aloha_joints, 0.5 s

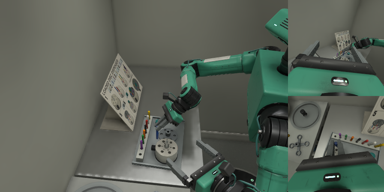R joints 68 9 -79 114 -148 86 64, 518 144 992, 59 38 -71, 54 -84 0, 11. L joints 0 36 66 137 -72 83 -15, 357 427 1217, 80 -59 -7, -60 -80 -3, 110. Torso joints 635. Base. Camera 330 859 1777, 26 -73 -63, -95 -31 -2
[-0.006, 0.633, 1.154, 2.384, -1.252, 1.454, -0.267, 1.00, 1.190, 0.154, -1.378, 1.993, -2.587, 1.507, 1.118, 0.10, 0.635, 0.000, 0.000, 0.000]

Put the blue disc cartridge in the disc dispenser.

[-0.006, 0.632, 1.154, 2.383, -1.252, 1.455, -0.268, 1.00, 1.140, 0.209, -1.417, 2.098, -2.642, 1.534, 1.162, 0.07, 0.635, 0.000, 0.000, 0.000]
